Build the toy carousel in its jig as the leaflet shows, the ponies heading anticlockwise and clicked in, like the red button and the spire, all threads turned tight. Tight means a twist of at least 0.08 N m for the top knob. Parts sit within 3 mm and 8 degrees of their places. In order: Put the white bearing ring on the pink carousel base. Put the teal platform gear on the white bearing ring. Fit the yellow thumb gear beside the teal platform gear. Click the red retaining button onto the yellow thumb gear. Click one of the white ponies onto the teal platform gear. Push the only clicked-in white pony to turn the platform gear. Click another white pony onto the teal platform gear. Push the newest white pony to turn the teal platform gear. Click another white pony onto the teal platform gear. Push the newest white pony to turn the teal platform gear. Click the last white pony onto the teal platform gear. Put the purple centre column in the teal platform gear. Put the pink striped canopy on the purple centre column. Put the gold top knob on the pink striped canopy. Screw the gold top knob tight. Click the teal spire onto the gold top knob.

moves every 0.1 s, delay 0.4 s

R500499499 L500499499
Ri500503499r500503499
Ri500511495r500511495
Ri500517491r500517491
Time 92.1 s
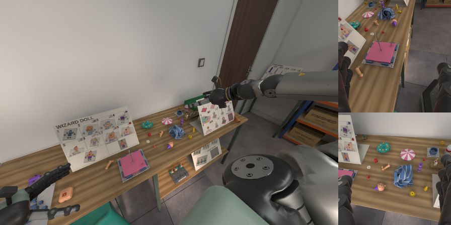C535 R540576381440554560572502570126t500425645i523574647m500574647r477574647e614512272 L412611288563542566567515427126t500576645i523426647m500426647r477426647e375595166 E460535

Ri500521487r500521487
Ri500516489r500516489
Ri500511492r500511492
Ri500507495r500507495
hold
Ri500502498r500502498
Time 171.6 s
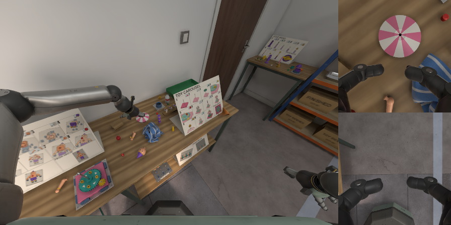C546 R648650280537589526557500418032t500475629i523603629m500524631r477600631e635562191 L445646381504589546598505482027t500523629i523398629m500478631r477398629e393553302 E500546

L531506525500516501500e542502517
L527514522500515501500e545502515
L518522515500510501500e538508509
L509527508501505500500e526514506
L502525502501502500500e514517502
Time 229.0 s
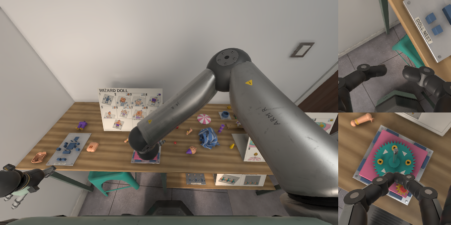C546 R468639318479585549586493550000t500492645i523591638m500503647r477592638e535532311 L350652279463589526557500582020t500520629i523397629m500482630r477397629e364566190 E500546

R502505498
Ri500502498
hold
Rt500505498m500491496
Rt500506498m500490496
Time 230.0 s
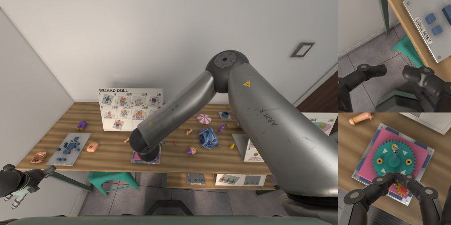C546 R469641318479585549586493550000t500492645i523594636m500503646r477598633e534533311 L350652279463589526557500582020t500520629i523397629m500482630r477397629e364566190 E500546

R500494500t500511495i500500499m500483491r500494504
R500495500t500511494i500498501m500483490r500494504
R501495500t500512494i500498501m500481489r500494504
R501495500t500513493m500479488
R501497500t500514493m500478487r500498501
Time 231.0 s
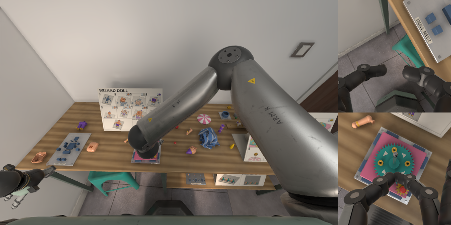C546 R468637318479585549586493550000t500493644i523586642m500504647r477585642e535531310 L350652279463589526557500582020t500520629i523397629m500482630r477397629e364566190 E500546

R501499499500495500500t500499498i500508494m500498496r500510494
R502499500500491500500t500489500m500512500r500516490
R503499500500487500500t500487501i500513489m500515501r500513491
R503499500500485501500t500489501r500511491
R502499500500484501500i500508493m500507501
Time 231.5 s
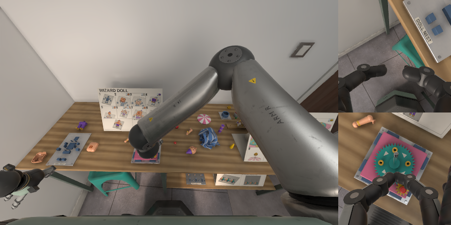C546 R468637318477585548585493553000t500492644i523590640m500505646r477586641e537531311 L350652279463589526557500582020t500520629i523397629m500482630r477397629e364566190 E500546

R502500500500483501500t500498500m500502500e524499503
R502500500500483500500
R502499500500485500500i500503497
R502499500500486501500t500501500i500504496m500499500
R502499500500488501500
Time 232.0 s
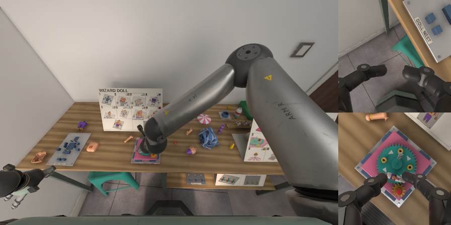C546 R469637319465585540567493574021t500480644i523599632m500519647r477602630e549530313 L350652279463589526557500582020t500520629i523397629m500482630r477397629e364566190 E500546

R502500500500492500500i500503498
R501500500500496500500m500499500
Ri500503497
Ri500502498
hold
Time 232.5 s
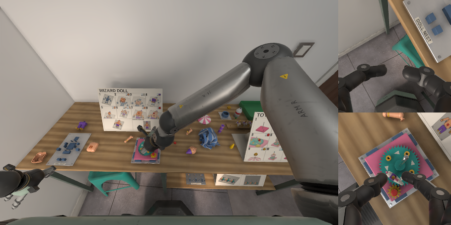C546 R469638319457585531547492588020t500480645i523600632m500518647r477602629e558531313 L349652279463589526557500582020t500520629i523397629m500482630r477397629e364566190 E500546

hold
R501502498
R501506498
R501508498
R502507499
R502505499
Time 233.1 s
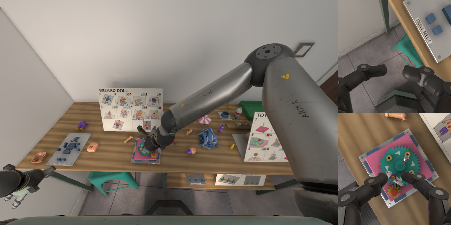C546 R469638319456585530546492588019t500481644i523603629m500517647r477602629e559531314 L349652279463589526557500582020t500520629i523397629m500482630r477397629e364566190 E500546

hold
hold
Rm500499500
Rt500503501m500495500
Rt500504501m500494500
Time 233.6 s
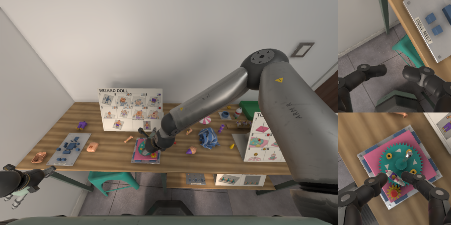C546 R469641319456585530546492588019t500481644i523603629m500517647r477602629e558534314 L349652279463589526557500582020t500520629i523397629m500482630r477397629e364566190 E500546

Rt500504500m500494500
Rt500506500m500494500
Rt500506500m500494500
Rt500505500m500494500
Rt500505500
Rt500502499m500497498
Rt500505497i500497502m500491495r500498502
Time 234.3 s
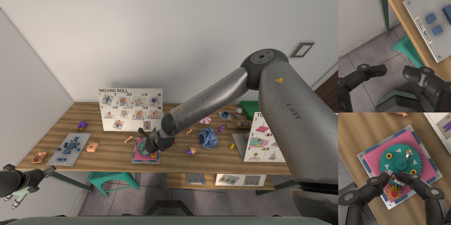C546 R469641319456585530546492588007t500486645i523603629m500510647r477602629e558534314 L349652279463589526557500582020t500520629i523397629m500482630r477397629e364566190 E500546

Rt500509495i500494505m500485492r500495504
Rt500511495i500494505m500483492r500494505
Ri500494505m500484492r500494505
Ri500494505r500494505
Rt500507497i500493505m500488495r500493505
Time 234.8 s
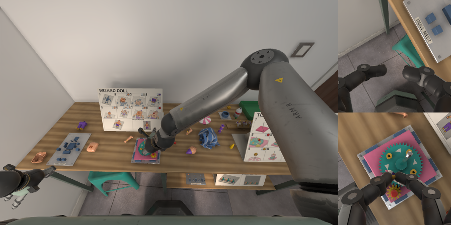C546 R469641319456585530546492588000t500489645i523600631m500506646r477601631e558534314 L349652279463589526557500582020t500520629i523397629m500482630r477397629e364566190 E500546

Rt500504498i500493504m500493497r500493504
Ri500494504r500493504
Ri500494503m500493497r500493504
R500499498500503500500i500495503
R498499497500506500500
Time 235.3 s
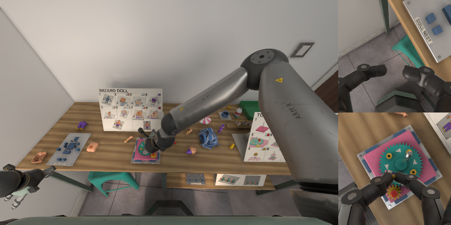C546 R469641319456585530547492588000t500489644i523590639m500506647r477591638e558534314 L349652279463589526557500582020t500520629i523397629m500482630r477397629e364566190 E500546

R496499497500509500500
R495499497500511500500
R495499497500512500500
R495499498500512500500
R495499498500511500500
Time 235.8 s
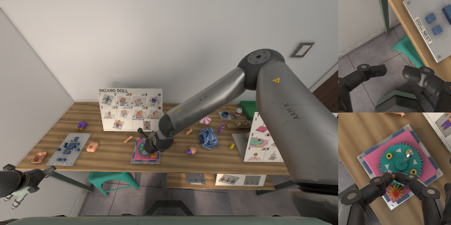C546 R468641318459585534554493584000t500489645i523584642m500506647r477584642e554534314 L349652279463589526557500582020t500520629i523397629m500482630r477397629e364566190 E500546

R496499498500510500500
R498500499501506500500
hold
hold
R503499499
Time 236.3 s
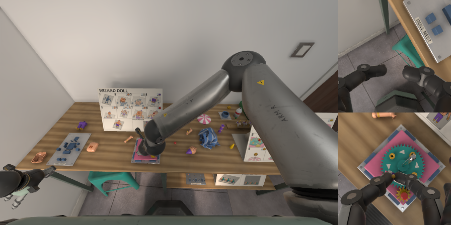C546 R465641318467585541570493571000t500489645i523583643m500506647r477584642e544535313 L350652279463589526557500582020t500520629i523397629m500482630r477397629e364566190 E500546

hold
hold
R501499499500502500500
R501499499500505500500
R500499498500507500500
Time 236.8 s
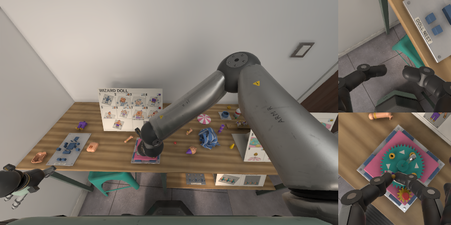C546 R465641318467585542571493570000t500489644i523583643m500506647r477584642e543535313 L350652279463589526557500582020t500520629i523397629m500482630r477397629e364566190 E500546

R500499498500507500500
R500499498500506500500
R501499499500505500500
hold
hold
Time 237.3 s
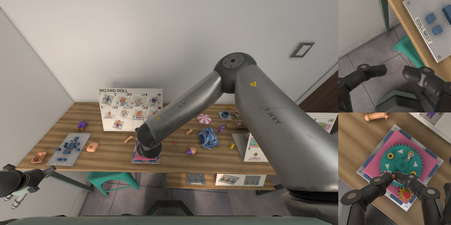C546 R465641318471585545577493563000t500489644i523583643m500506647r477584642e539535312 L350652279463589526557500582020t500520629i523397629m500482630r477397629e364566190 E500546

Rt500503499i500501499m500495498
Rt500501499i500501500m500498499
Rt500499500i500500501m500501500
Ri500499500
Rt500499500m500501500
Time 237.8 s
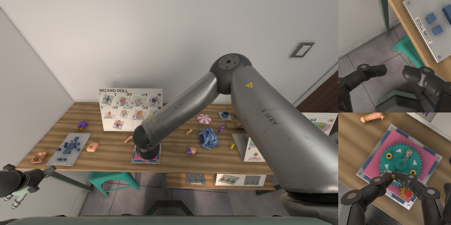C546 R465641318473585546580493560000t500489644i523583643m500506647r477584642e538536312 L350652279463589526557500582020t500520629i523397629m500482630r477397629e364566190 E500546

Rt500499500
Rt500497500m500503500
Rt500494500i500507496m500507500r500506497
Rt500495500i500511494r500511493
Rt500497500i500512493r500513491
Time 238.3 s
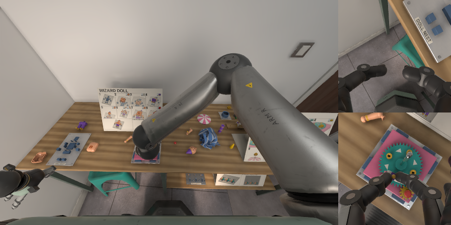C546 R465641318473585546580493560004t500487645i523582643m500508647r477584642e538536312 L350652279463589526557500582020t500520629i523397629m500482630r477397629e364566190 E500546

Rt500499500i500511492r500512491
Rt500501500i500509493
Ri500507494r500505496
R501495499500498500500r500503498
R501490499500495500500
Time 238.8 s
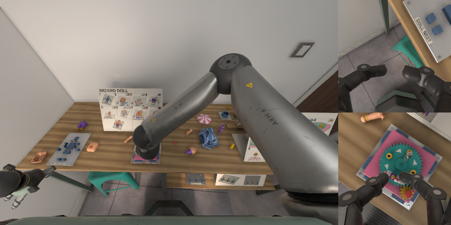C546 R465641318473585546580493560015t500482645i523595635m500515647r477597634e538536312 L350652279463589526557500582020t500520629i523397629m500482630r477397629e364566190 E500546

R501490500500490500500
R502493500500486500500
R502496500500483500500
R502497501500483501500
R502497500500483501500e524498502
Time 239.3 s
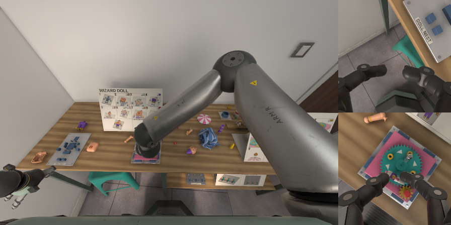C546 R465638318470585544575493566014t500483645i523602629m500515647r477603629e542533312 L350652279463589526557500582020t500520629i523397629m500482630r477397629e364566190 E500546

R502498500500484501500
R501498500500488501500
R501498500500493500500
R501498499500497500500
R500499499
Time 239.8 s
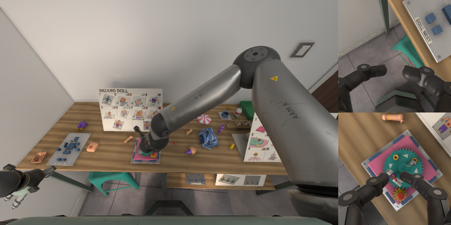C546 R465637318458585532551493586014t500483645i523602629m500515647r477602629e554532314 L349652279463589526557500582020t500520629i523397629m500482630r477397629e364566190 E500546

hold
hold
Rt500501500m500497499
Rt500504500m500494499
Rm500494500
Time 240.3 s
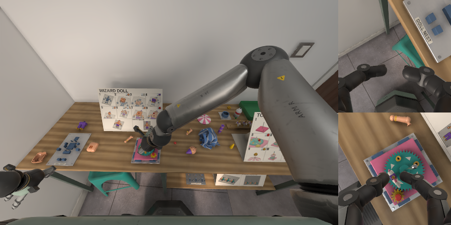C546 R465637318455585529545493589014t500483645i523602629m500515647r477602629e557532314 L349652279463589526557500582020t500520629i523397629m500482630r477397629e364566190 E500546

Rt500504500
Rt500504500m500495500
Rt500504500m500495500
Rt500504500m500495500
Rt500504500m500497500
R501500499t500504500
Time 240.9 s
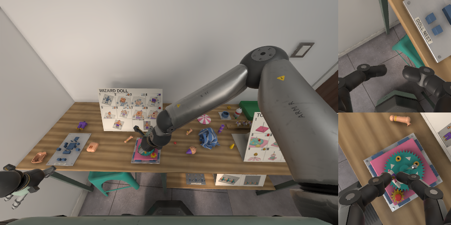C546 R465637318455585529545493589003t500488645i523602629m500509647r477602629e557532314 L349652279463589526557500582020t500520629i523397629m500482630r477397629e364566190 E500546

R501503498t500506498i500499501m500489495
R502507497t500509496i500494505m500484492r500494505
R501508496t500503498m500493497r500492506
R501507495i500494505r500493506
R502508497t500504498i500494505m500492497r500496503
R502509498i500496503
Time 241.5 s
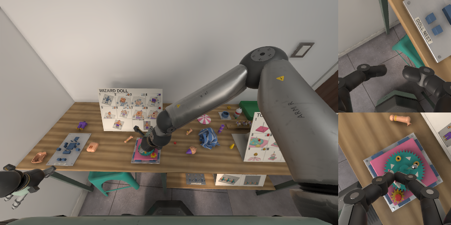C546 R465638318455585529545493589000t500491645i523602630m500505647r477602630e557533314 L349652279463589526557500582020t500520629i523397629m500482630r477397629e364566190 E500546

R502509498i500499501r500501499
Ri500501499r500501499
hold
hold
R502501500t500503499i500502498m500494497r500501499
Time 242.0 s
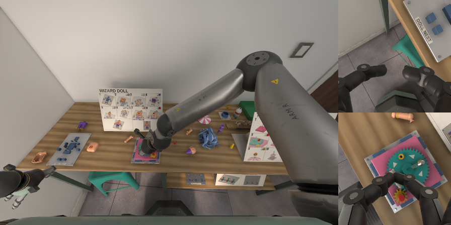C546 R465641317455584530545493589000t500492644i523593637m500503646r477594636e556535315 L349652280463589526557500582020t500520629i523397629m500482630r477397629e364566190 E500546

R502496501t500497500i500504497m500502499r500504497
R502492503t500491501i500507495m500511500r500507495
R502489503t500490501i500507495m500513501r500507494
R501492501
hold
Ri500501499m500502500r500504496
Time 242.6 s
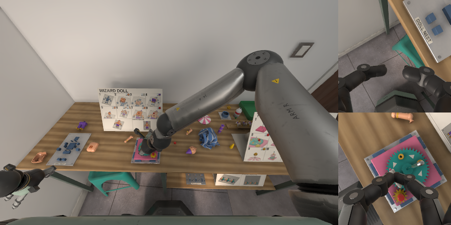C546 R465639317455585529545493589000t500491644i523597634m500505646r477597634e557534314 L349652280463589526557500582020t500520629i523397629m500482630r477397629e364566190 E500546

R501499500r500504496
hold
hold
R501504499
R501509499
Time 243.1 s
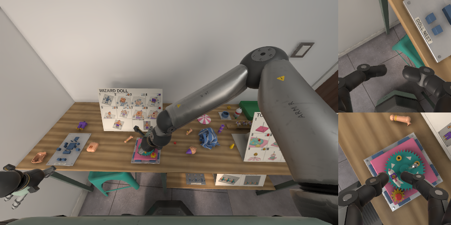C546 R465637318456585529545493589017t500482645i523601631m500517647r477600632e557532314 L349652279463589526557500582020t500520629i523397629m500482630r477397629e364566190 E500546

R501510499
R501508499
hold
R501501498
hold
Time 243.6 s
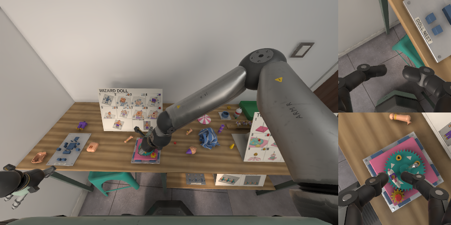C546 R465640318456585529545493589017t500482645i523601631m500517647r477599632e557535314 L349652279463589526557500582020t500520629i523397629m500482630r477397629e364566190 E500546

hold
Rt500502500m500498500r500503497
Rt500505500m500495500
Rt500505500m500495500
Rt500505500m500494500
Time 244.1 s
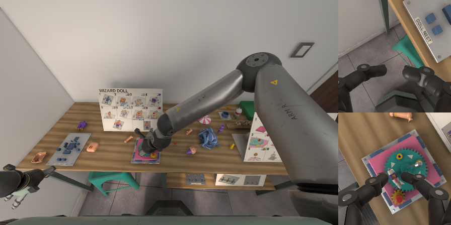C546 R465641318455585529545493589017t500482645i523601631m500517647r477599632e556536315 L349652279463589526557500582020t500520629i523397629m500482630r477397629e364566190 E500546

Rt500505500m500494500
Rt500505500m500494500
Rt500505500m500494500
Rt500501499m500498499
Rt500504498i500500499m500493496r500503498
Rt500508496i500497502m500487493r500499500
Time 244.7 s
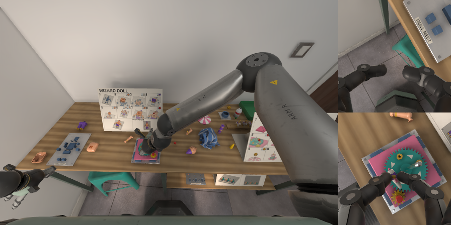C546 R465641318455585529545493589003t500488645i523601631m500509647r477599633e556536315 L349652279463589526557500582020t500520629i523397629m500482630r477397629e364566190 E500546

Rt500510496i500494505m500485493r500496503
Ri500494505r500494505
R501499499t500509496i500495503r500494505
Ri500496502r500493505
Ri500497502
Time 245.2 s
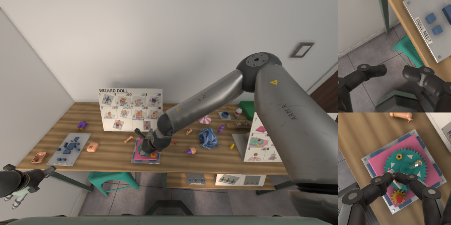C546 R465641318456585529545493589000t500490645i523595635m500507646r477598633e556536315 L349652279463589526557500582020t500520629i523397629m500482630r477397629e364566190 E500546

Ri500493504r500495503
R504499500r500495503
R508499500i500495503r500495503
R512499501i500496502r500495503
R514500504
R515500508t500506498m500490496
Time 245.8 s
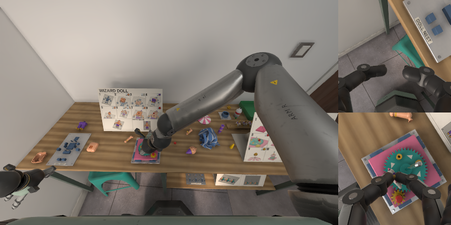C546 R466641318455585529545493589000t500490645i523587641m500507646r477588640e557536315 L349652279463589526557500582020t500520629i523397629m500482630r477397629e364566190 E500546

R514499511t500503499m500495498e511495498
R510499512t500504498i500501499m500493497r500502499e509497499
R506500513i500502498m500494497r500503498e507501500
R503500510i500503498r500503498
R502500507t500503499i500504498r500503498
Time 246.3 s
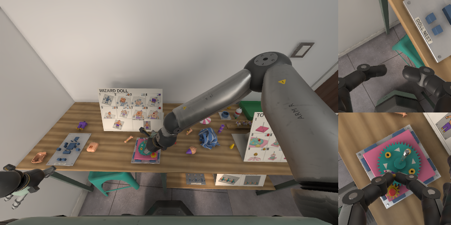C546 R472641321455585529545493589000t500490645i523581644m500507647r477583643e564534314 L349652279463589526557500582020t500520629i523397629m500482630r477397629e364566190 E500546

R501499504r500501499
hold
R501499499
R501500498
hold
